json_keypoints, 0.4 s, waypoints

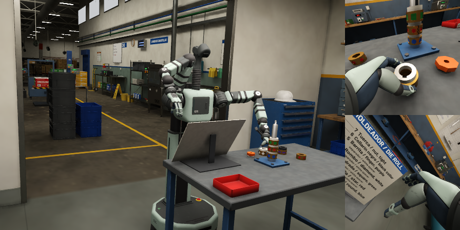R 384 -350 296, 0 0 -100, 100 0 0, 81, tips 13 -10 103, 18 89 104, 3 90 105, -11 90 102. L 451 313 18, 9 -64 -76, -99 -12 -1, 52, tips 13 -6 105, 20 -71 105, 5 -71 105, -8 -36 47. Base. Camera 1774 -1181 546, -85 50 -16, 49 87 5
{"right": {"points": [384.1, -350.0, 415.8, 333.7, -350.0, 295.8, 434.3, -350.0, 295.7], "thumb": [12.5, -10.3, 103.3], "index": [17.7, 89.0, 104.3], "middle": [3.3, 89.6, 105.3], "ring": [-10.5, 89.9, 102.2]}, "left": {"points": [440.5, 390.3, 109.7, 415.1, 308.9, 18.0, 486.5, 317.8, 18.5], "thumb": [13.2, -6.4, 104.7], "index": [20.2, -70.6, 105.5], "middle": [5.0, -71.4, 104.9], "ring": [-8.2, -35.7, 47.1]}, "base": [0.0, 0.0, 0.000]}

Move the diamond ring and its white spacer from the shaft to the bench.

{"right": {"points": [385.0, -349.9, 415.6, 334.5, -349.9, 295.7, 435.1, -349.9, 295.5]}, "left": {"points": [439.9, 389.9, 107.9, 413.1, 308.4, 16.3, 486.8, 317.8, 16.4], "thumb": [13.2, -5.1, 104.6], "index": [20.2, -71.5, 105.5], "middle": [5.0, -72.4, 104.9], "ring": [-8.2, -35.8, 47.0]}, "base": [-0.1, 0.1, 0.000]}
